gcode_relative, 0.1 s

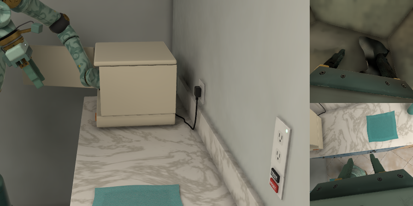R 466 -31 1204, 35 31 -88, 66 -75 0, 50. L 386 588 946, 68 54 -50, 62 -78 0, 95. Camera 1313 -839 1549, -47 82 -34, 87 50 1

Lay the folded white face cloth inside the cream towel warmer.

T2 G91 G1 X0.0 Y0.0 Z0.0 A0.0 B0.0 C0.0 S95.5
